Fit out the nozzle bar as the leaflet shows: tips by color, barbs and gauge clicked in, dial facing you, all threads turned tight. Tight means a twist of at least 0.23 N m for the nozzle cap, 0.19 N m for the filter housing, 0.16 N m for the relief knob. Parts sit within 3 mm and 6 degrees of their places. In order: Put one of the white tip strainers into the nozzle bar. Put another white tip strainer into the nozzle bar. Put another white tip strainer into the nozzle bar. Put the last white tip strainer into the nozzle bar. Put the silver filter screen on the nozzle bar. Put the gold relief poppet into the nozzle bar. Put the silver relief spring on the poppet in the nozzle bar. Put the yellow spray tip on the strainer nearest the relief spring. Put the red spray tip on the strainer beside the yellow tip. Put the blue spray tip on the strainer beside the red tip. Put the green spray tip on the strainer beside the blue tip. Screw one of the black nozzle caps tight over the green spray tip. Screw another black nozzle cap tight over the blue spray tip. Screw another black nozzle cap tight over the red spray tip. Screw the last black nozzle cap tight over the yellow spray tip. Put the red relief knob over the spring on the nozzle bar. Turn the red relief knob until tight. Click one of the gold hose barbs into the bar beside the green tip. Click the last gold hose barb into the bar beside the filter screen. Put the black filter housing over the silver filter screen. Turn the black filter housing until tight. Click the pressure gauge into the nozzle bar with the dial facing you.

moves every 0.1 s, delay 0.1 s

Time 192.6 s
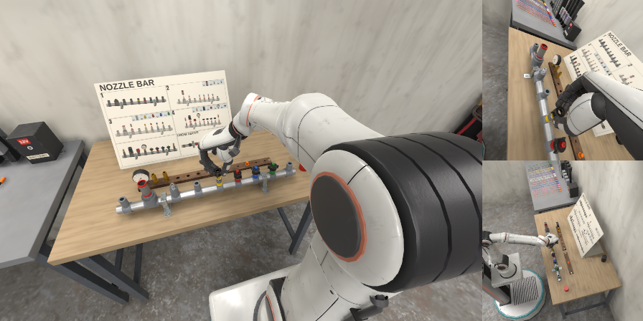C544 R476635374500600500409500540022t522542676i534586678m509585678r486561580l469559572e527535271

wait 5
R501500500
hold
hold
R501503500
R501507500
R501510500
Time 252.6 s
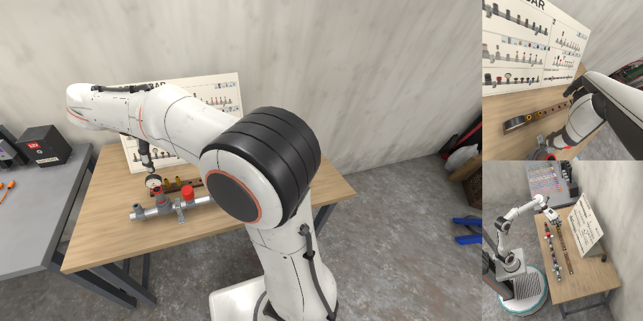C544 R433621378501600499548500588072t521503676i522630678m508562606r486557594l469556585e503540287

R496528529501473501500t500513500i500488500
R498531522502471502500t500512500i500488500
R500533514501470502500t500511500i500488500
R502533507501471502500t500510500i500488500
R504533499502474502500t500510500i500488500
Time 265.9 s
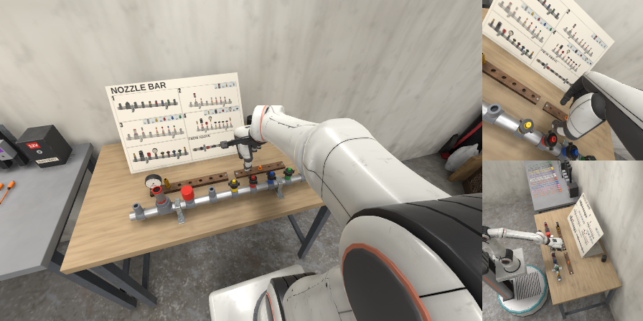C544 R495635384500600502472498596027t521533677i522601678m509562605r486557594l470555585e530535259

R445508496
R447508497499500501500
R448508497
R447508497
R447508496
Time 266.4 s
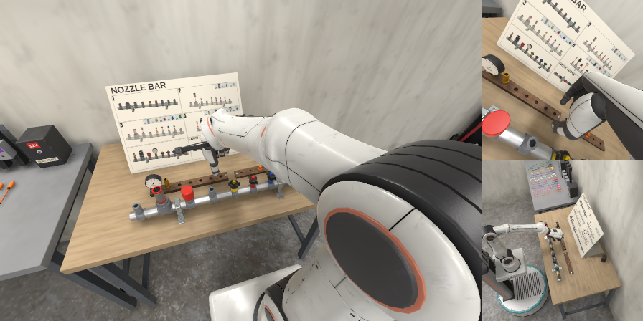C544 R463640382501600501472499596027t521533677i522601678m509562605r486557594l470555585e526535270

R448509496
R449510497499500501500
R448510497
R450510497
R454510497
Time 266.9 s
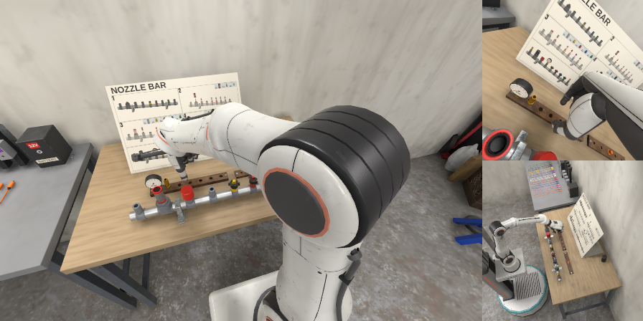C544 R437644380501600500472500596027t521533677i522601678m509562605r486557594l470555585e514537283

R465509498
R479507499500501501500
R492503500
hold
R502498499500499501500
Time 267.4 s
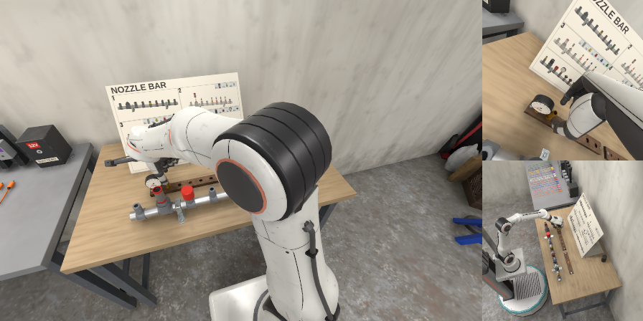C544 R423649379501600500473500596027t521533677i522601678m509562605r486557594l470555585e507539287

hold
hold
R501499500
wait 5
R502499499
hold
hold
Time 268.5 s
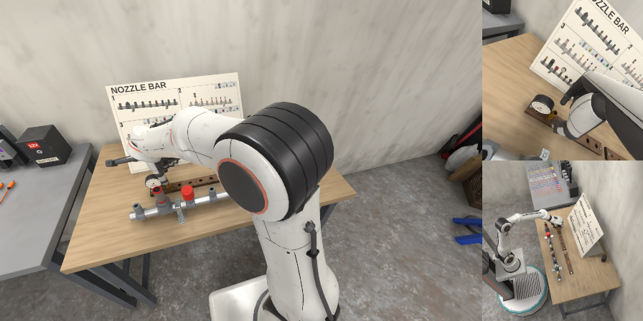C544 R423648379500600500472500596027t521533677i522601678m509562605r486557594l470555585e507539287

hold
R500503500
R498508501
R499514501
R501516500
R502515499
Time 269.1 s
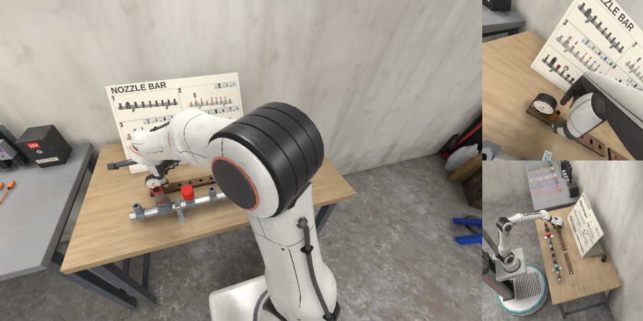C544 R423655380500600500472500596027t521533677i522601678m509562605r486557594l470555585e505540289

R501512499
hold
R501502499
hold
hold
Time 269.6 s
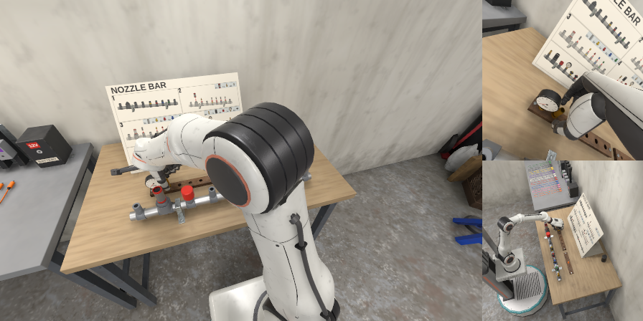C544 R423658379500600500472500596027t521533677i522601678m509562605r486557594l470555585e503541290

Rt500503500i499498500
Rt500508500i499493500
Rt500512500i500489500
Rt500511500i501488500
Rt500511500i501488500
Rt500500499i500497500
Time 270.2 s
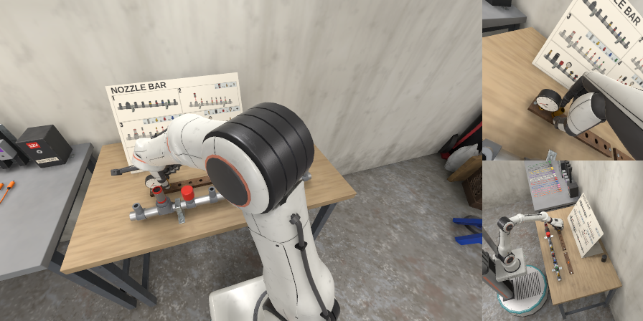C544 R423658379500600500472500596006t521547677i522587678m509562606r486557594l470555585e503541290

Rt500504499i500495499m500500498r500500499l500500499
Rt501509497i501491497m500499495r500500496l501501496
R501497500t501513497i502488496r500500496
R501492500m500500495r500500496l501501496
R502486499m500500495r500500496l501501496
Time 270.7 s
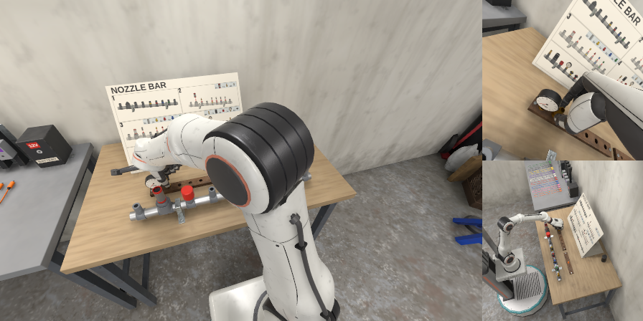C544 R423656380500600500472500596001t521550676i523582677m509562601r486557589l470556580e504541290

R506482494501500499500r500501496
R508478487m500500496r500501496l500501497
R505473478499501500500m500500496r500501496l500501497
R499468473497504502500
R489470470494506503500m500500496r500501496l500501497
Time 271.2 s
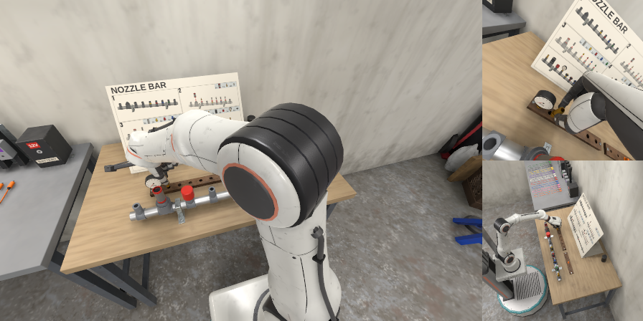C544 R424644371499600500475500597001t521550676i523582677m509562594r486558583l469558575e511537282

R481474468492505503500
R479479464493499499500m500501496r499502498l500501498
R480483461496494495500
R481486461502495498500
R484489464506498502500m500501499r500502499
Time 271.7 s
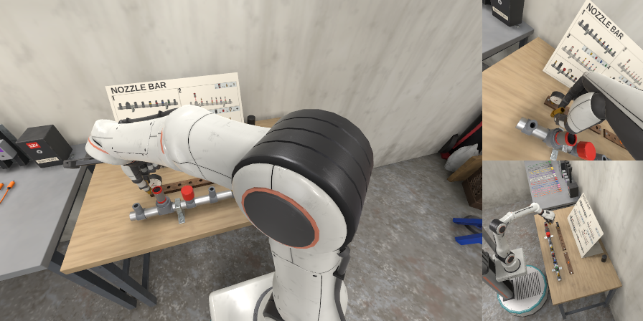C544 R415634354501600493474507596002t521550676i523582677m509563589r485560580l469559573e513536277

R489493472505499502500
R493499482503499500500
R497501492501499499500
hold
hold
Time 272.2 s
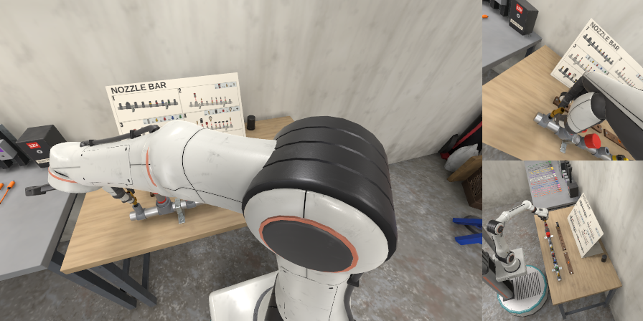C544 R410632344500600501473499596002t521550676i523582677m509564589r486561579l469559572e514536274

hold
R501500500
hold
hold
hold
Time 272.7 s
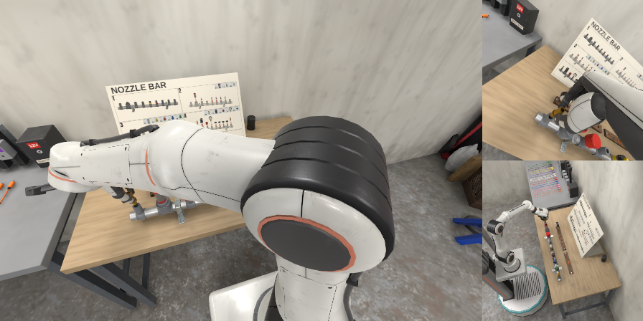C544 R410632344500600500473500596002t521550676i523582677m509564589r486561579l469559572e514536274

R501503499
R501507498
R501510499
R501509500
R502505500
hold
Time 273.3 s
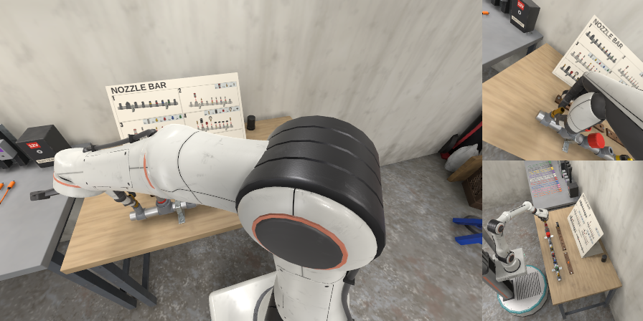C544 R410637343500600500472500596002t521550676i523582677m509564589r486561579l469559572e513536275

R501499500
hold
hold
Rt502511497
Rt503521493i503481493m500499502r500499501l501500501
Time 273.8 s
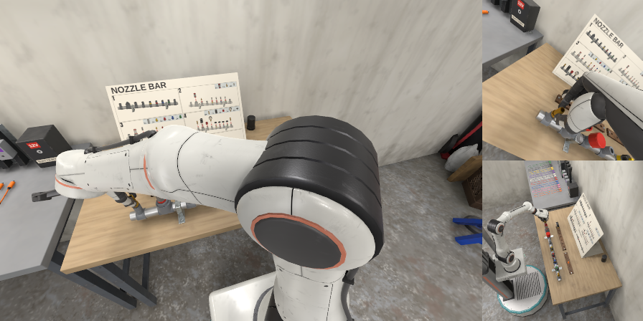C544 R410637343500600500473500596002t521550676i523582677m509564589r486561579l469559572e513536275

Rt505534486i506468486
R501501500t506539482i507463482m500500501
R501503500r500501499
R501505500t505538483m500501499l500500499
R501506500i507462482
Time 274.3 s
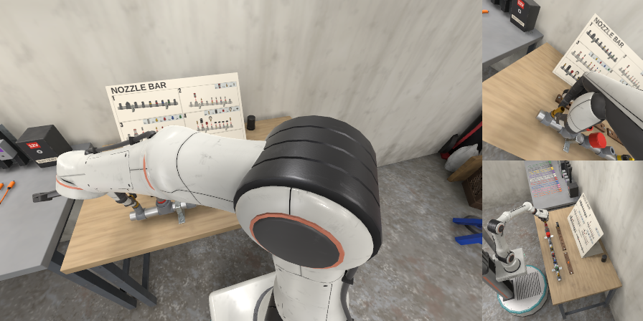C544 R410638343500600500473500596000t522552675i523582677m509564590r486561580l469559573e512536275

R501509500
R501511500
R501512500
hold
hold
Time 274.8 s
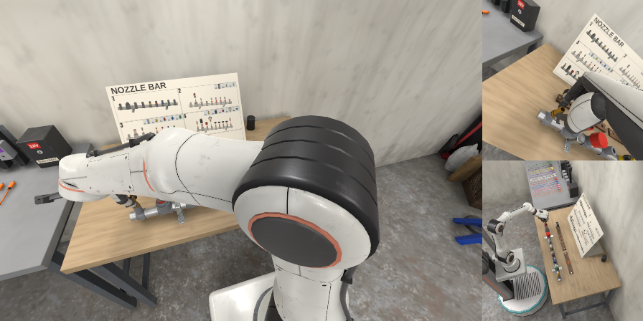C544 R409639344499600501472499596000t521552675i523582677m510564589r486561580l469559572e512536276

R501507500
R501503500
R500500501
R500496500
R501496500
hold
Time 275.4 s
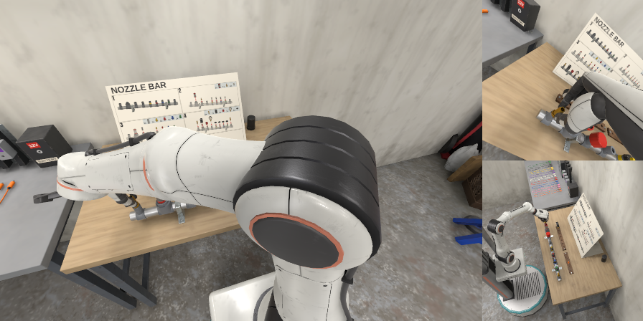C544 R410638343500600500473500596000t521552675i523582677m510564589r486561580l469559572e513536275

hold
Rt502520493i503480492
Rt499500500i500499500
R500496500500501500500t500499500i500501500
R501497500t500499500i500502500
R501499500t501500499
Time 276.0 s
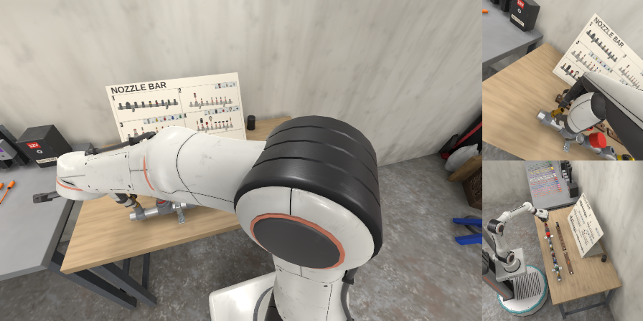C544 R410637343500600500473500596004t520548676i523583678m510564589r486561580l469559572e512536275

Rt501499500i500502500
R501500500500501500500t501491500i499509500m500498504r500497504l501498504
R501499500t501483500i499515500m500499505r500496505
R501492499t501481500i499519500m499498510r500498509l501498508
R502484499t500483501i499519501m499500507r500499506l501499506
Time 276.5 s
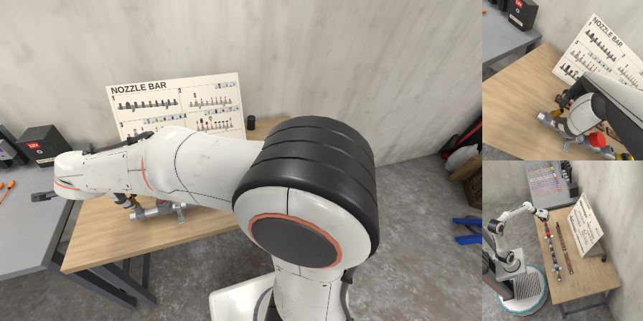C544 R410637344500600500474500597023t521535676i522596677m510563594r486558584l469557576e513536275

R503479497i500512501m500500508l500500504
R505477494i500505500m500500506r500500503l500500502
R512477487500501500500r500500503l500500503
R522478483500502500500m500500502r500500503
R534478492500503501500r500500503
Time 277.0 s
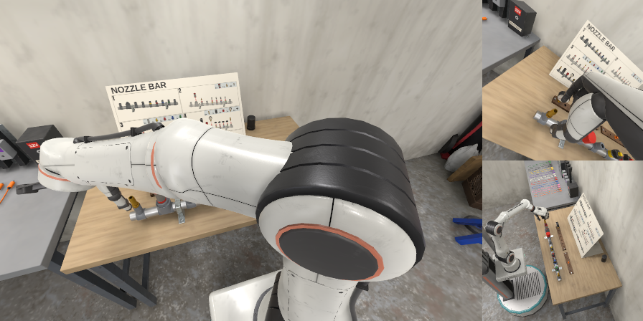C544 R415625339499600501476499597043t521522677i521611678m509562605r486557592l469556584e522535271

R543480506500504502500l501499501
R545485519500505502500
R544488528501505501500
R541491533501505501500
R541493536501505501500
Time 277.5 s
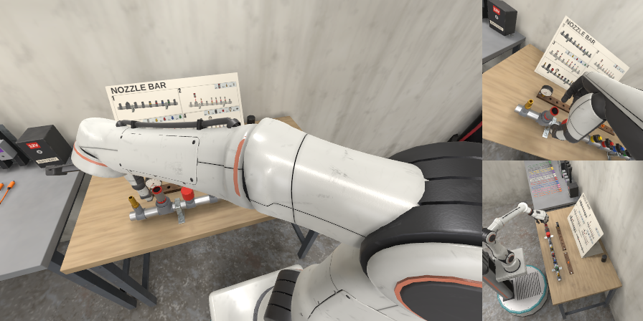C544 R435617347496600502483497598043t521522677i521611678m509562605r486557594l470555585e537535263

R541494538501505501500
R539496539502505501500
R536497539502505501500
R536499541502505500500
R535500542503505500500
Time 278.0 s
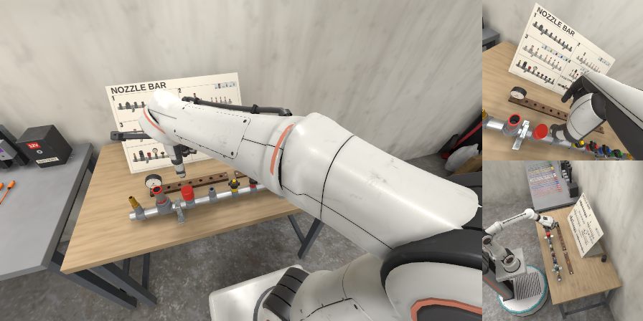C544 R455615368492600503491496600043t521522677i521611678m509562605r486557594l470555585e536535259

R534500542503505501500
R533501541502505501500
R533502542502505501500
R533502544503505501500
R532503544503505501500
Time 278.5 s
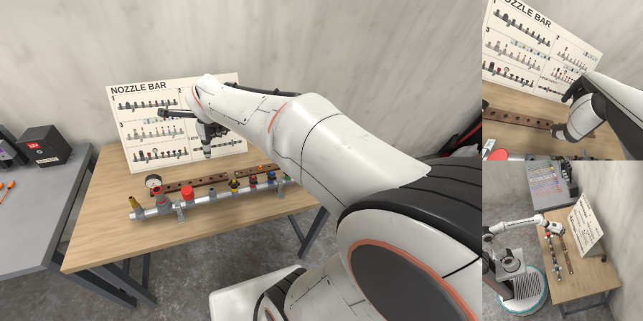C544 R474616393490599506501494600043t521522677i521611678m509562605r486557594l470555585e529535265

R531504545503505501500
R530505544503504501500
R529506544503504501500
R529506544503505501500
R528507545503505500500
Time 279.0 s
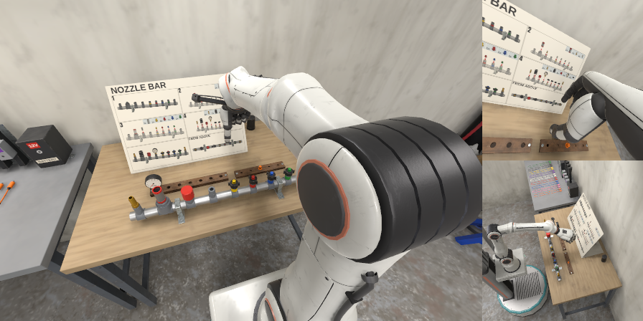C544 R488618415488599509508492599043t521522677i521611678m509562605r486557594l470555585e525535281

R527508545502504500500
R526509546502504501500
R525510545503504501500
R523511543503504501500
R522512543503504501500
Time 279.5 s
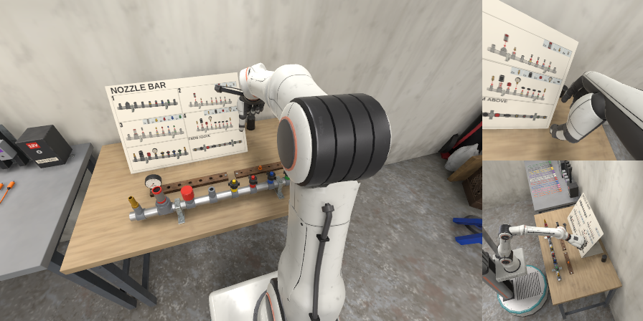C544 R502623440487599512515490598043t521522677i521611678m509562605r486557594l470555585e524541301

R520513544503503501500
R519514543503503500500
R518516545503504500500
R515518544
R513521545503503501500
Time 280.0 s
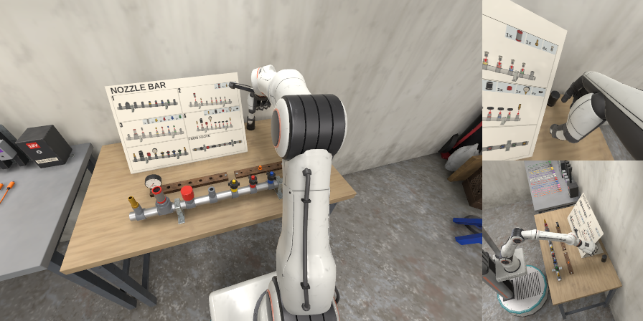C544 R512631464487598514520489597043t521522677i521611678m509562605r486557594l470555585e525553323

R510523545503503501500
R506526543
R502527539502502500500
R499523529
R497515518
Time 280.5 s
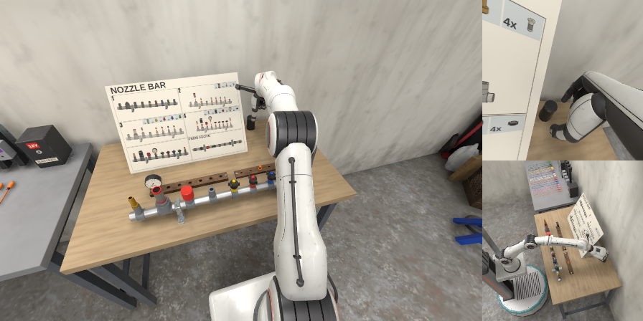C544 R516644486486598515524488596043t521522677i521611678m509562605r486557594l470555585e526574342

R497506508
R498502502502500500500
hold
hold
hold
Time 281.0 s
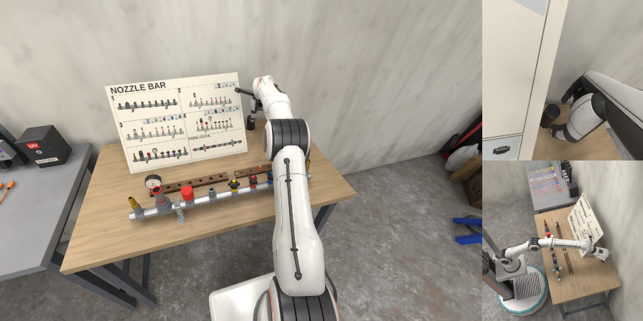C544 R515647490486598517524486596043t521522677i521611678m509562605r486557594l470555585e525577343

hold
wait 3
R499499498
hold
hold
hold
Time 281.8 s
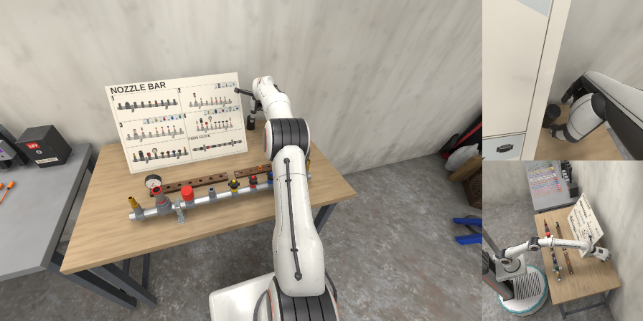C544 R515647490486598517524486596043t521522677i521611678m509562605r486557594l470555585e525577343

R496501503
R493503506
R494509505
R497512503
R498512502
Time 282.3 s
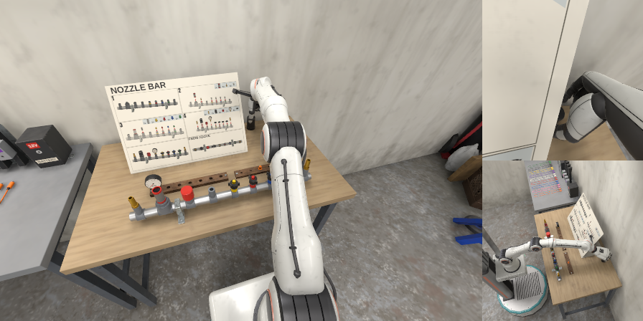C544 R512650492486598517524487596043t521522677i521611678m509562605r486557594l470555585e524581346

R498511501
R499506500
R500501499
hold
hold
Rt500504499i500497500
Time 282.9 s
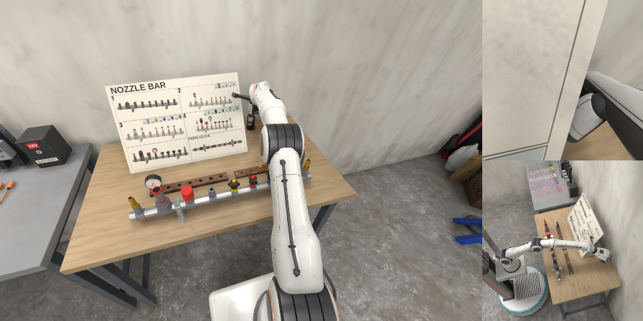C544 R512654493486598517524486596042t521523677i521610678m509562605r486557594l470555585e524582346

Rt500510499i500492500
Rt500513500i500488500
Rt500510500i500489500
Rt500502500i500497500r500500499l500500499
Rt501507498i501493498m500500496r500500496l500501497
Rt501512497i501487497l501500496
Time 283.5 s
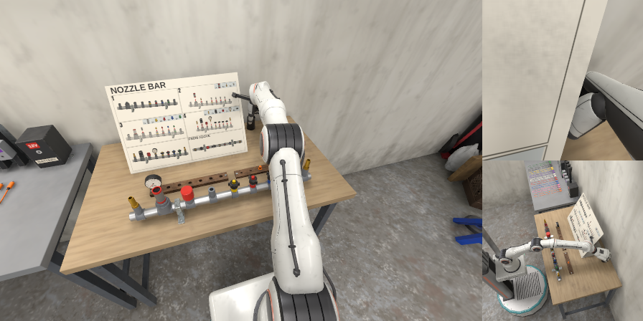C544 R512654493486598517524486596025t521534676i522599678m509562604r486557593l470556583e524582346

Rt501513497i501487497m500500495r500500496l501501496
R500498499t501513498m500500495r500500496l501501496
R500495499i502487498r500500496
R500492499t501514498m500500496r499501496l500501497
R500490499m500500496r499501496l500501497
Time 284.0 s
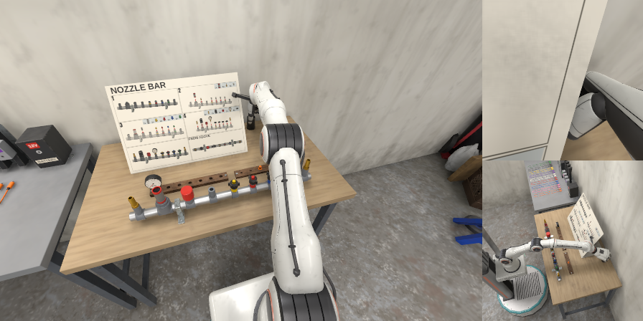C544 R512653493486598517524486596024t522535676i522598678m509562597r486557587l470557578e524582346

R500491499
R500494499m500500496r500501496l500501497
hold
Rm500501497l500501498
Rt500513497m500502498r500502498
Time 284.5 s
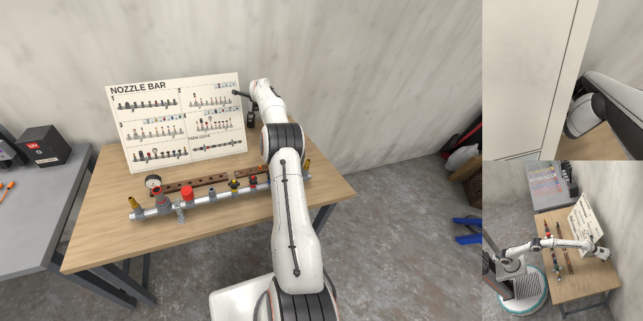C544 R512650493486598517524486596024t522535677i522599678m509562591r486558581l469559573e524582346

R500498498
R501495492500498498500
R501492484501495496500m500500499r499502499l500500499
R503486472501493492500
R504482461500493489500
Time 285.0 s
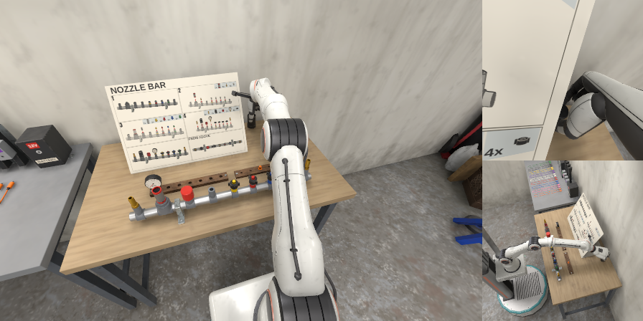C544 R513646484494598518515483597025t521535677i522599678m509564589r485561579l468559572e524572340

R503478453500495487500
R501480450499498487500
R496481450498501488500
R491483452496503490500
R487485454496503491500
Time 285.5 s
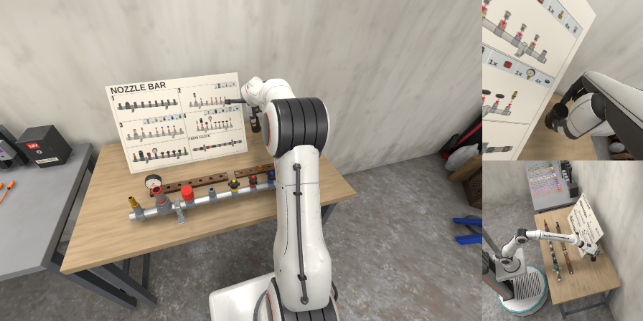C544 R513637461512598518511481598025t521535677i522599678m509564589r485561579l468559572e521551319

R484486454496502492500
R480487456495501494500
R476488456495501495500
R474488457495500496500
R472488456495499497500
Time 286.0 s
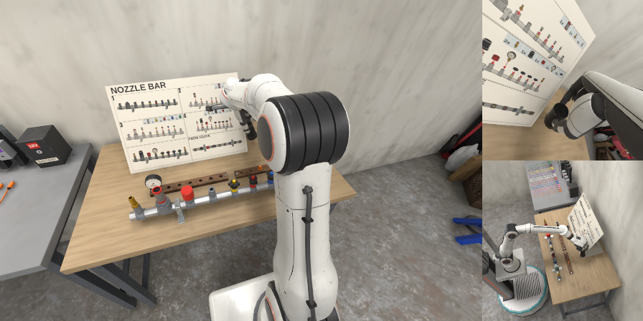C544 R503631436523596512510485598025t521535677i522599678m509564589r485561579l468559572e518541301

R470488457495498499500
R469489458495497500500
R469489459495497501500
R467489459495496503500
R466489459495495504500
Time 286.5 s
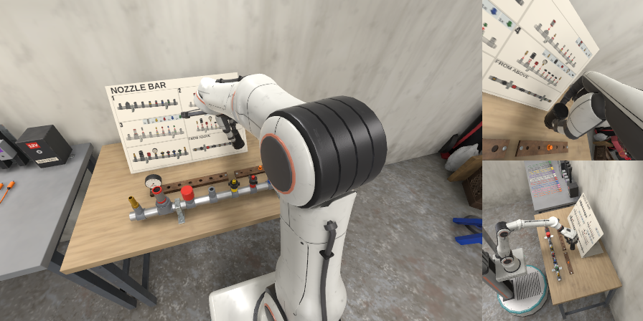C544 R484624411522597508503492600025t521535677i522599678m509564589r485561579l468559572e519537286

R466489460495494506500
R466489461495493507500
R467488462494492509500
R466487462494491511500
R467487463494491512500
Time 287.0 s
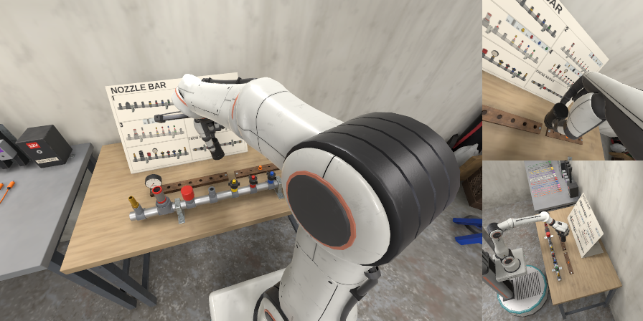C544 R467620392509600503491498600025t521535677i522599678m509564589r485561579l468559572e524535273

R467487462493491514500
R468488463493491516500
R468487462494490518500
R469488461495491517500
R469491459499493514500
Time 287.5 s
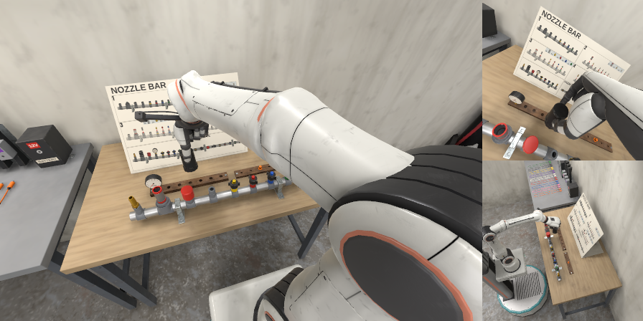C544 R448614371483598493473502596025t521535677i522599678m509564589r485561579l468559572e532535262

R469494459502496510500
R470497461505499505500
R473499464508501500500
R477501470508502498500
R482501478506502497500
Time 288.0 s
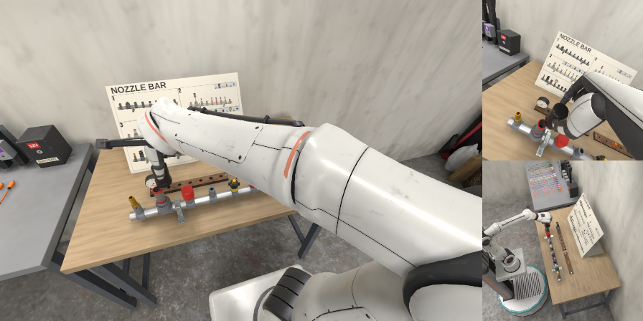C544 R432613351478597506472488595025t521535677i522599678m509564589r485561579l468559572e542536257

R489500487504501498500
R495500494
hold
R501500501499500500500t502513497
R501499501
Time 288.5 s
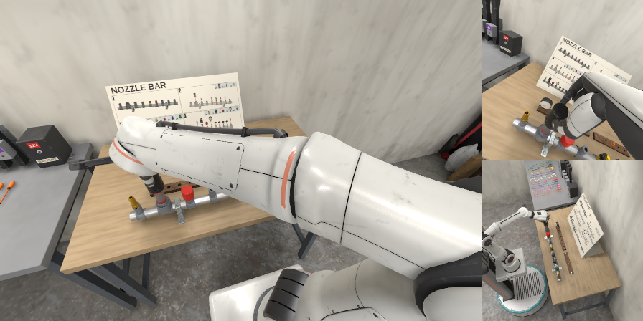C544 R430613349479597509473486595025t521535677i522599678m509564589r485561579l468559572e542536259

R501499500
hold
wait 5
R502499501
hold
hold
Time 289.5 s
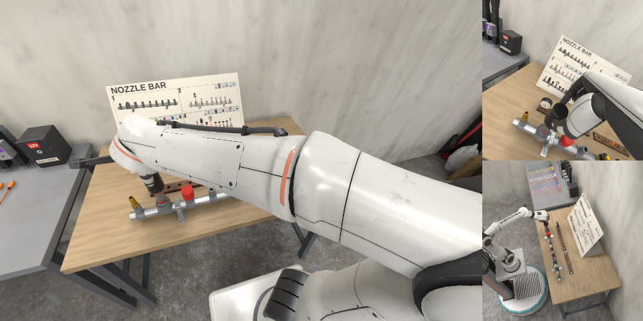C544 R430613350479598508473486595025t522535676i522599678m509564589r485561579l468559572e542536259

R501500500
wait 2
R501503500499500500500
R500507499497500500500
R500512499
R501514500
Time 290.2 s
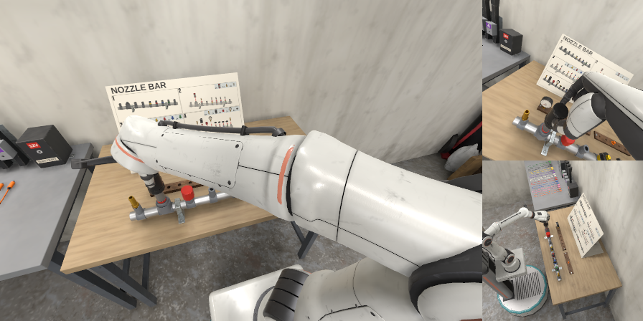C544 R430615349480598506473489595025t522535676i522599678m509564589r485561579l468559572e541536260

R502515500500500500500
R501514500t500513497
R501514500
R501515499
R501515500
